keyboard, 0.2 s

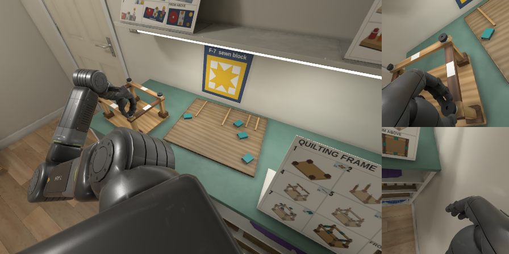R 431 414 -278, -24 97 -8, 92 26 30, 96, tips 15 -12 123, 21 106 124, 4 106 125, -13 107 122, -28 104 102. L -274 449 523, -3 100 -7, -30 -8 -95, 21, tips 16 -29 124, 24 -65 125, 6 -65 125, -9 -40 63, -21 -39 57. Base. Head 62 46. Camera 618, 0 72 70, 100 0 0

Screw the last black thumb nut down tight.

L> e22 x15 ring 0 0 -1 little 0 -1 -2
